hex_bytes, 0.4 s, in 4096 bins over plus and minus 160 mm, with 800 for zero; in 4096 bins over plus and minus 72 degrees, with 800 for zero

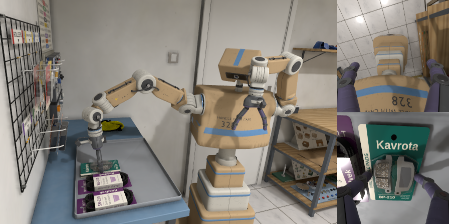R -271 536 930, 11 99 4, -35 0 94, 82, tips 0 -49 146, 0 50 146. L 387 329 969, 0 100 0, -99 0 -13, 126, tips 0 75 146, 0 -74 147. Base. Camera 566, 2 28 96, 100 -7 0

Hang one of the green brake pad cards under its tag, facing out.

7FA8007918008008007858007DE80080083780F802806801800800800000800800800800800800800800800
